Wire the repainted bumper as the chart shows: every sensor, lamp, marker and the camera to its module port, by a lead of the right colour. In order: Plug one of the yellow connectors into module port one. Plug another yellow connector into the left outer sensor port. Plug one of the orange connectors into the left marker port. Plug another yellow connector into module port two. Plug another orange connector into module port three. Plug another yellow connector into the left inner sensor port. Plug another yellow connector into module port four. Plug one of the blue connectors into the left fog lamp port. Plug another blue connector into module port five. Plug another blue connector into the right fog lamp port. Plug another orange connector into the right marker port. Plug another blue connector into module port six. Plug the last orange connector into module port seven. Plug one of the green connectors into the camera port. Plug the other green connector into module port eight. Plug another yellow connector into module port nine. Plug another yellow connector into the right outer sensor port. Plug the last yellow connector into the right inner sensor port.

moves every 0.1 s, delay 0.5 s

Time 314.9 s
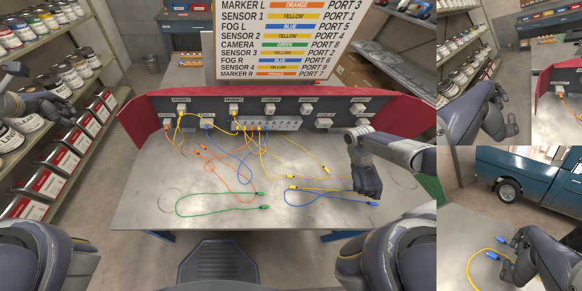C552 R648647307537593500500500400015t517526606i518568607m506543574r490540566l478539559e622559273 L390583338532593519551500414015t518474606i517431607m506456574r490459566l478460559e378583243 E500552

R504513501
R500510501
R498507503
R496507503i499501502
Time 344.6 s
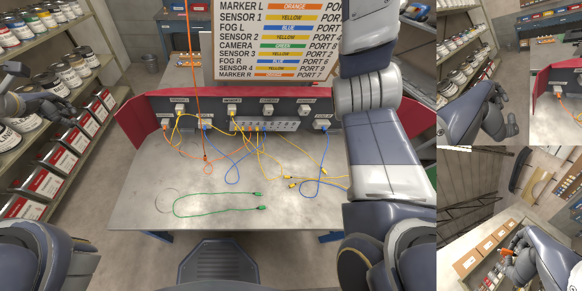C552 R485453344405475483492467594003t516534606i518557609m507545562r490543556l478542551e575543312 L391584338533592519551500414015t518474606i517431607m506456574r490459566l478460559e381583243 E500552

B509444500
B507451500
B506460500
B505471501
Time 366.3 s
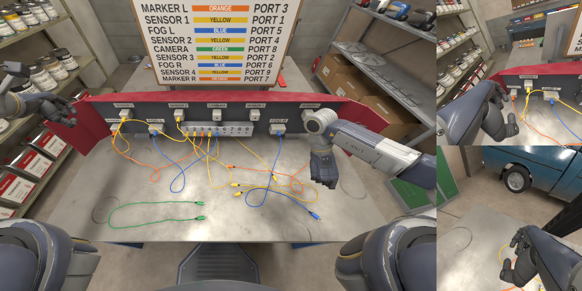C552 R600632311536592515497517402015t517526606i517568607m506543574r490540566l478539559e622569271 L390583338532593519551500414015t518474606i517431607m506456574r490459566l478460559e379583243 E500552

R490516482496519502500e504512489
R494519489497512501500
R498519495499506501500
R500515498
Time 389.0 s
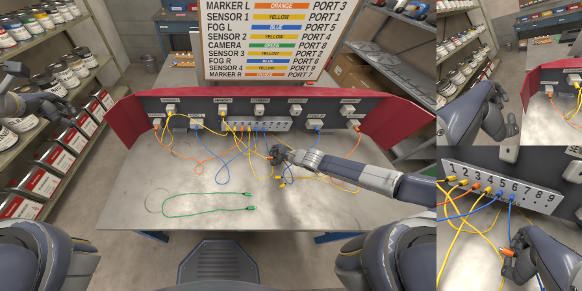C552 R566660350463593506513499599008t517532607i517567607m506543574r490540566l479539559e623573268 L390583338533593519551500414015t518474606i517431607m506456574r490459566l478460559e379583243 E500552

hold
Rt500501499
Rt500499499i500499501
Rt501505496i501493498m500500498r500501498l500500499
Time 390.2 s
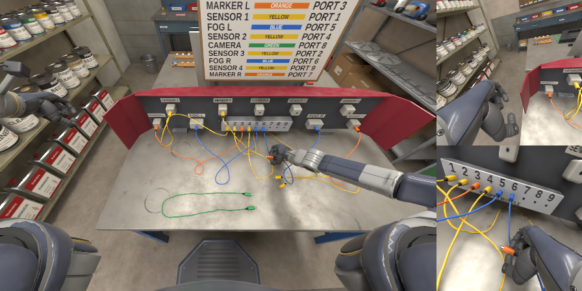C552 R566660350463593505513499599003t518536606i518564606m506543574r490540566l478539560e623573268 L390583338533593519551500414015t518474606i517431607m506456574r490459566l478460559e379583243 E500552

R499495498t502516490m500500497r500500497l500500498
R500485498i502483491m500500497l500500498
R500474499t502517489i503482490m500500497r500501497l500501498
R500465499
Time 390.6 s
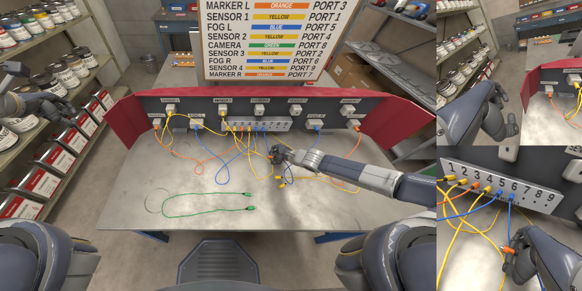C552 R566660350463593506513499599000t518538604i519562606m507543571r490540563l479540557e623573267 L390583338533593519551500414015t518474606i517431607m506456574r490459566l478460559e379583243 E500552

R499462499m500501498r500501498l500501498
R499469499
R500479499
R500489500m500501498r500501499l500501499
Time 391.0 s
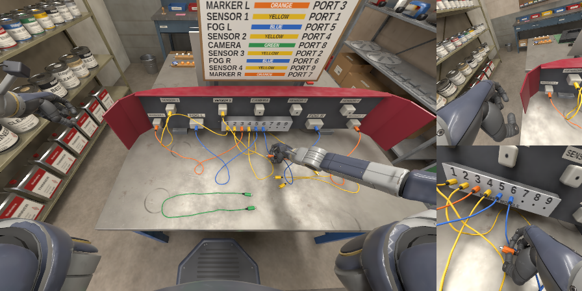C552 R566655349463593505513500599000t518538605i521562607m507543566r490540559l479540554e624570267 L390583338532593519551500414015t518474606i517431607m506456574r490459566l478460559e378583243 E500552

hold
hold
Rr499501499
hold
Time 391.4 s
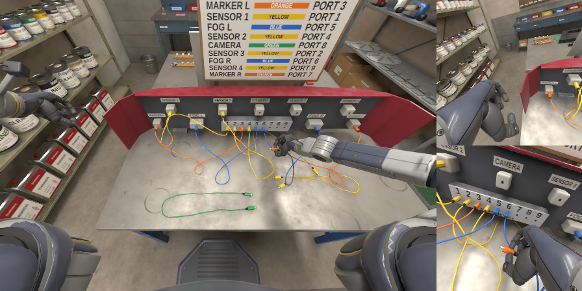C552 R566642349463593505513500599000t518538605i518562607m507544564r490541557l478541552e624555268 L390583338532593519551500414015t518474606i517431607m506456574r490459566l478460559e379583243 E500552

hold
R496496496500499500500e499497501
R489493493500498500500e500495500
R479487488501495500500e498493502
R471483484501493500500e498491502
R465484480500491500500e497495504
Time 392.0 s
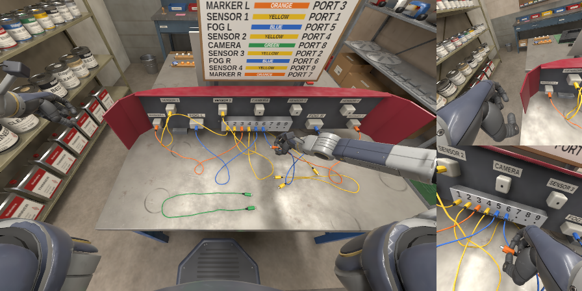C552 R566640350463593505513500599000t518538605i518562607m507545562r490543556l478542551e624552269 L390583338532593519551500414015t518474606i517431607m506456574r490459566l478460559e378583243 E500552

R461489479500490500500e497502507
R461502479500490500500e497515511
R463516480500490500500
R466528481500490501500
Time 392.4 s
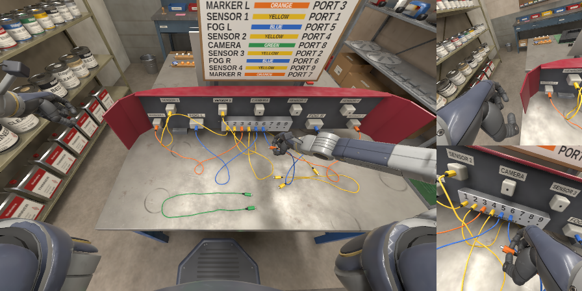C552 R561637347463593504509500600000t518538605i518562607m507545562r489543556l478542551e624550268 L390583338532593519551500414015t518474606i517431607m506456574r490459566l478460559e378583243 E500552

R468534482500491501500
R474533485500493500500
R480529489500494500500e492536504
R488524493500496500500e494535496
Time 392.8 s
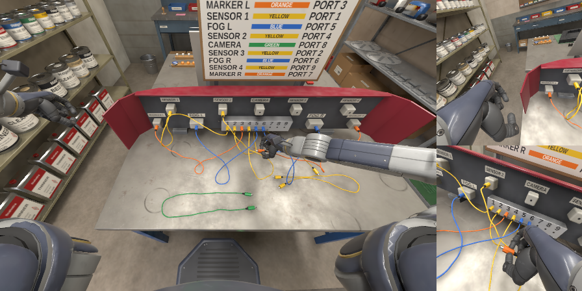C552 R545633338463593499495499600000t518538605i518562607m507545562r489543556l478542551e623551271 L390583338533593519551500414015t518474606i517431607m506456574r490459566l478460559e379583243 E500552

R495521496e496532491
R499517498e496526490
R500514499e497518493
R501510500
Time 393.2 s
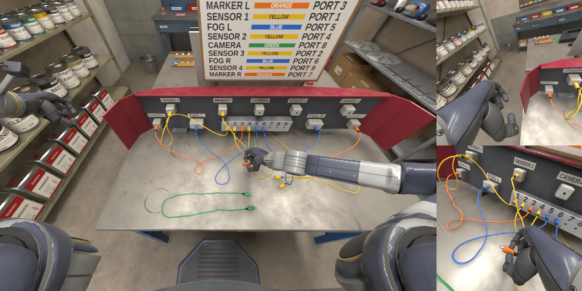C552 R531647331463593494482500598000t518538605i518562607m507545562r489543556l478542551e620570275 L390583338532593519551500414015t518474606i517431607m506456574r490459566l478460559e379583243 E500552

R501506499
hold
R501501499
hold
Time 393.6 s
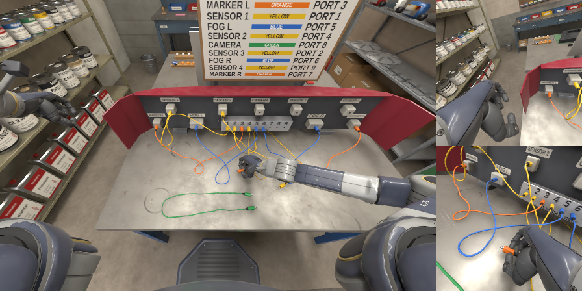C552 R528656329463593492479500598000t518538605i518562607m507545562r489543556l478542551e618583272 L390583338533593519551500414015t518474606i517431607m506456574r490459566l478460559e379583243 E500552

hold
hold
hold
hold
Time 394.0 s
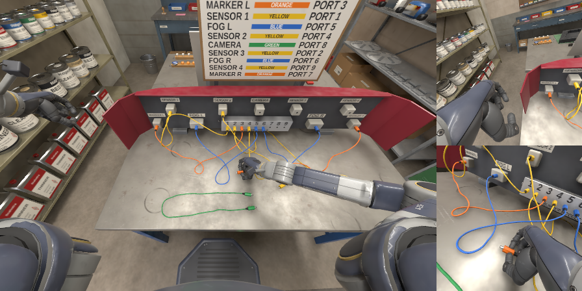C552 R528659329463593492479500598000t518538605i518562607m507545562r489543556l478542551e618586271 L390583338533593519551500414015t518474606i517431607m506456574r490459566l478460559e379583243 E500552

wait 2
Rt501509495i502490496
Rt500499500i500499500
Rt500498500i500501500
Rt500497500i500503500
Rt500497500i500504500
Rt500494501i499506500m500499503r500499502l500499501
Rt500492502i499504500m500499506r501497503l501498505
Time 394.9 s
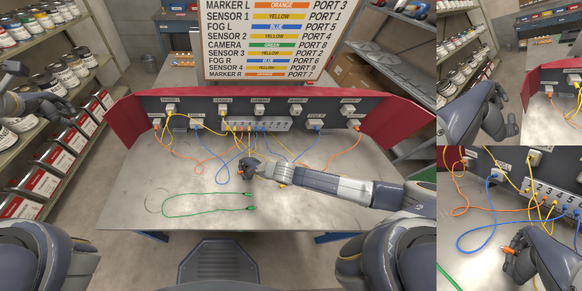C552 R528659329463593492479500598000t518538605i518562607m507545562r489543556l478542551e618586271 L390583338533593519551500414015t518474606i517431607m506456574r490459566l478460559e379583243 E500552

Ri500501500m500500507r500498506l500499503
Rt500496500m500500506r500499504l501498503
Rm500500505l501498503
Rm500499504r500500502
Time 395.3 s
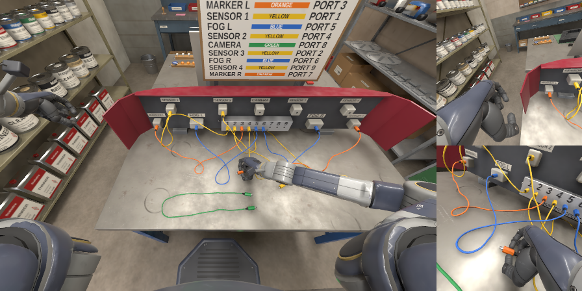C552 R528659329463593492479500598005t518535605i518565607m507545562r489543556l478542551e618586271 L390583338533593519551500414015t518474606i517431607m506456574r490459566l478460559e379583243 E500552

Rr500500502
Rr500500502l500500502
Rr500500502
Rr500500502
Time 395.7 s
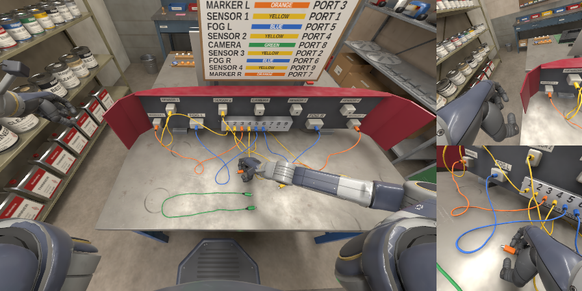C552 R528659329463593492479500598014t518527607i518568607m507544570r490540561l478540555e618586271 L390583338533593519551500414015t518474606i517431607m506456574r490459566l478460559e379583243 E500552

Rl500501501
hold
R502500501
R504499504500499500500l501500500
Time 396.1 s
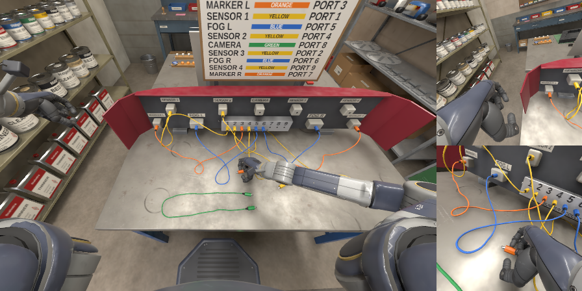C552 R528659329463593492479500598014t518526606i518568607m507543574r490540564l479538558e618586271 L390583338533593519551500414015t518474606i517431607m506456574r490459566l478460559e379583243 E500552

R504500505
R501503503
R500504501
R500503500
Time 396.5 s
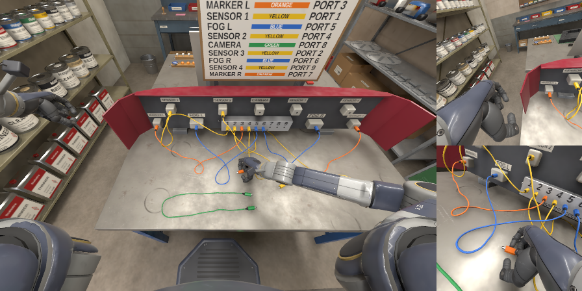C552 R528659329463593492479500598014t518526606i518568607m507543574r490540565l478539559e618586271 L390583338533593519551500414015t518474606i517431607m506456574r490459566l478460559e379583243 E500552

Rt499499501i499501501
hold
hold
Rt499499501
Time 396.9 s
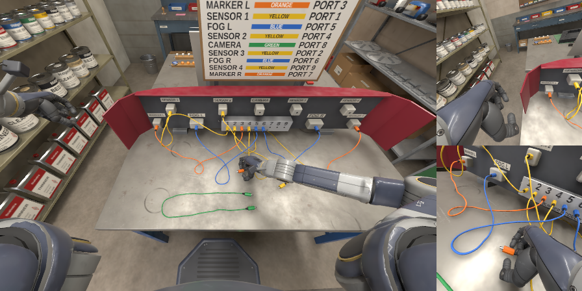C552 R529660331463593492478500598014t518526606i518568607m507543574r490540566l479539559e617584273 L390583338533593519551500414015t518474606i517431607m506456574r490459566l478460559e379583243 E500552

hold
Rt499504501i500496501
Rt500504501
Ri501495500
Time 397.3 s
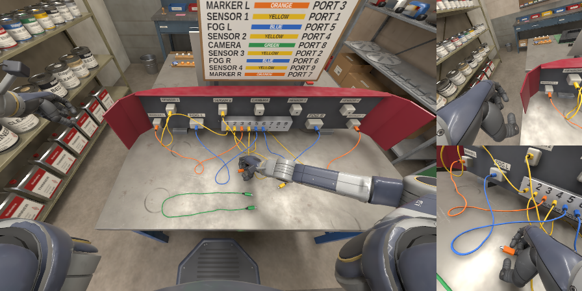C552 R529660331463593492478500598014t518526606i517567607m507543574r490540566l479539559e617584274 L390583338533593519551500414015t518474606i517431607m506456574r490459566l478460559e379583243 E500552

Rt500503500i501495500
Ri500495500
Rt499503500i500495500
Rt499503501i500496501
Rt499500500i500500501
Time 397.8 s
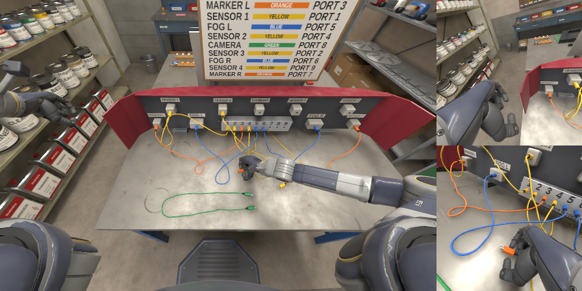C552 R529660332463593492478500598011t518528606i518565608m507543574r490540566l479539559e617584274 L390583338533593519551500414015t518474606i517431607m506456574r490459566l478460559e379583243 E500552

Rt500507497i501493496m500500499r500501499l500500499
Rt501515493i503486492m500500497r500500497l500500497
Rt502521489i504481488r500500497
Rm500500497r500500497l501501497
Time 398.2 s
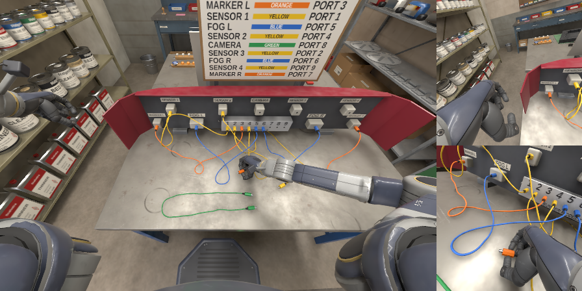C552 R529660332463593492478500598006t518531606i518559607m507543574r490540566l479539559e617584274 L390583338533593519551500414015t518474606i517431607m506456574r490459566l478460559e379583243 E500552

R501501498m500500497r500500497
R501498499m500500497r500500497l501501498
R501491499m500500497r500500497l500500498
R500480499t501515491i503485491m500500497l500500498
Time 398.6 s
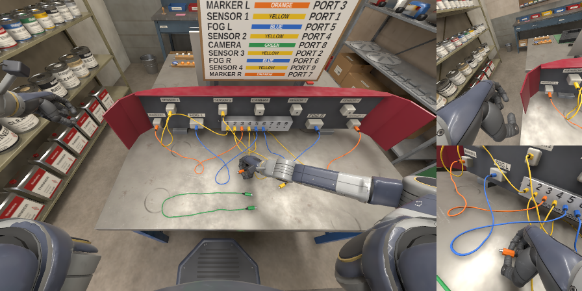C552 R529660332463593492478500598002t518533605i519557607m507543572r490540564l479539558e617584273 L390583338533593519551500414015t518474606i517431607m506456574r490459566l478460559e379583243 E500552

R500470499t500511494i502488494m500500497r500501497l500500498
R500463498t500508496i502491496m500500497l500501498
R500464498l500501498
R500472499m500501498r500501499
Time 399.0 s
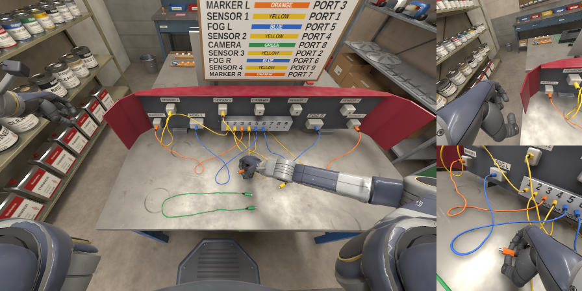C552 R529660331463593492478500598001t519534606i519557607m507543568r490540560l479540555e617584273 L390583338533593519551500414015t518474606i517431607m506456574r490459566l478460559e379583243 E500552

R500483499l500501499
Ri500490494m500502499r499502499
hold
hold
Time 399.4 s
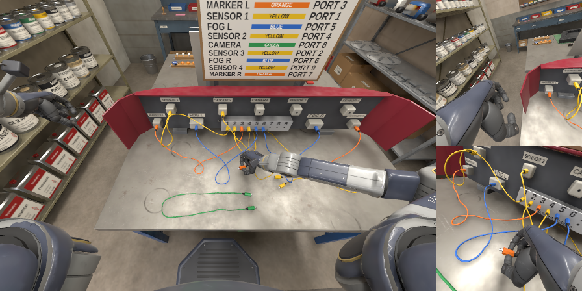C552 R529648331463593492478500598002t518534606i519558608m507543565r490541557l479540552e619575275 L390583338532593519551500414015t518474606i517431607m506456574r490459566l478460559e378583243 E500552

hold
R503498501499503500500
R506496503498507500500
R510493505496514500500
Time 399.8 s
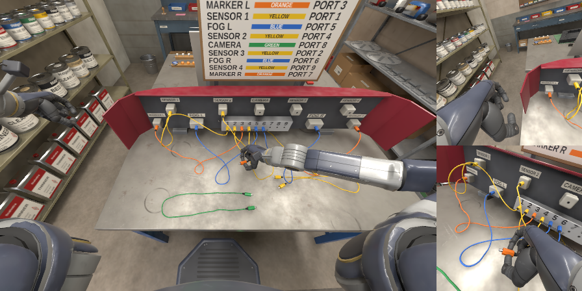C552 R529640331463593492478500598003t518534606i519558608m507545563r490542556l478542551e620567276 L390583338533593519551500414015t518474606i517431607m506456574r490459566l478460559e379583243 E500552

R514491507493519500500
R517490510492523501500
R519489511491526501500
R520488511491528501500i502489494
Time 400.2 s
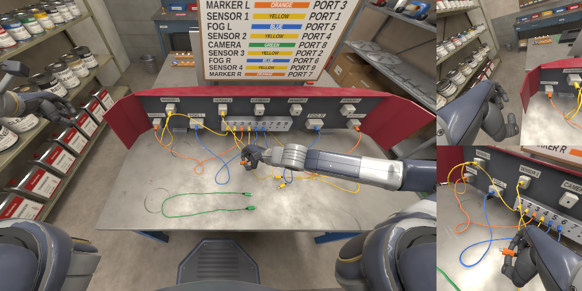C552 R529640331463593492480501598003t518534606i518558608m507545562r490543556l478542551e620567276 L390583338533593519551500414015t518474606i517431607m506456574r490459566l478460559e379583243 E500552

R520487511491527502500t501511494i503487492
R520488511491527503500t501513493i503486491e497500505
R519490511492527504500
R519494511493527505500t500509496i502489494
